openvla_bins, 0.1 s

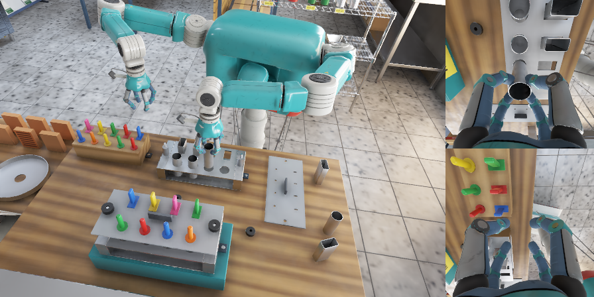R -293 -162 1029, -5 71 71, 81 -38 44, 46, tips 0 -30 123, 30 0 123, 0 30 123, -30 0 123. L -45 -1 928, -5 71 70, -59 -58 55, 26, tips 0 20 121, 19 0 121, 0 -19 121, -19 0 121. Camera 810, 5 -71 -70

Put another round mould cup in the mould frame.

128 128 128 128 128 128 94 128 128 128 128 128 128 128 128 128 128 128 128 128 130 130 128 127 129 22 128 128 128 128 128 128 128 128 128 128 128 128
